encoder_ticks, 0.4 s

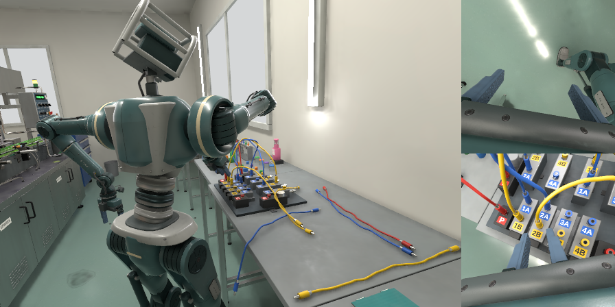R joints 102 7 -121 121 53 -84 134, 402 -30 979, 61 -12 -78, -19 -98 0, 28. L joints 73 104 -146 127 -149 36 -128, 89 404 791, 0 -2 -100, 0 -100 2, 110. Torso joints 472. Base. Camera -575 -602 1332, 85 47 -22, 47 -88 -6
3204,2124,670,3428,2654,1094,3578,28,2877,3236,385,3494,349,2455,592,110,472,0,0,2048

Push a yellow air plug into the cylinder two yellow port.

3240,2227,692,3490,2705,1227,3378,28,2878,3234,382,3492,348,2454,595,110,472,0,0,2048
